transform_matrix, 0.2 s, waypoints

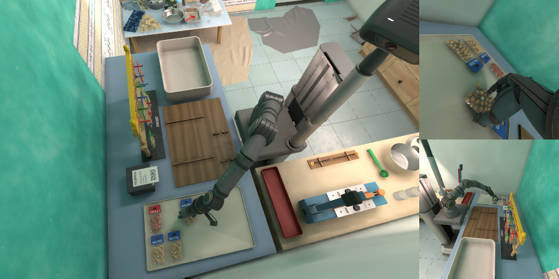R 531 373 24, 3 0 -100, 100 -3 3, 32, tips 12 8 104, 12 67 105, 5 37 58. Base. Camera 489 485 1001, -13 -42 -90, -97 23 3
matrix: 0.031 0.999 0.031 0.531 1.000 -0.031 0.000 0.373 0.001 0.031 -1.000 0.024; gripper: 0.032; thumb: 0.012 0.008 0.104; index: 0.012 0.067 0.105; middle: 0.005 0.037 0.058
base: 0.000 0.000 0.000

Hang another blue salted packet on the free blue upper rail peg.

matrix: -0.091 0.994 0.065 0.528 0.996 0.092 -0.011 0.343 -0.016 0.064 -0.998 0.053; gripper: 0.017; thumb: 0.012 0.011 0.104; index: 0.013 0.064 0.105
